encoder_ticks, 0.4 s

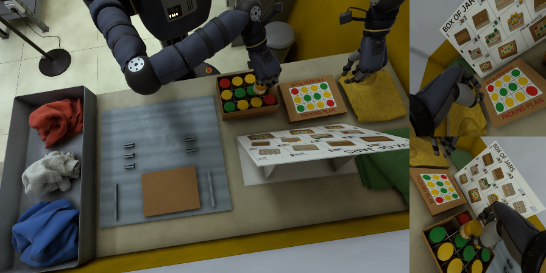R joints 95 2 -86 98 57 -90 84, 489 128 158, 2 0 -100, 98 20 2, 24, tips 15 19 124, 14 71 125, 6 45 62, -10 43 56, -22 41 51. L joints 91 65 -82 86 89 -62 2, 614 378 153, 0 0 -100, -94 33 0, 4, tips 15 -33 124, 16 -60 125, 6 -44 74, -10 -40 66, -21 -39 59. Torso joints 579. Base. Camera 729 -193 733, -27 8 -96, 47 88 -6
3127,2073,1074,3165,2700,1023,3000,24,15,19,124,14,71,125,6,45,62,-10,43,56,-22,41,51,3080,2789,1113,3025,3057,1348,2066,4,15,-33,124,16,-60,125,6,-44,74,-10,-40,66,-21,-39,59,579,0,0,2048

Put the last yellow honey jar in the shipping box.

3123,1996,1055,3086,2685,1049,2998,9,15,33,122,17,56,122,6,44,63,-10,43,56,-21,41,51,3079,2789,1112,3025,3057,1348,2066,4,15,-33,124,16,-61,125,6,-44,74,-10,-40,65,-21,-39,59,579,0,0,2048
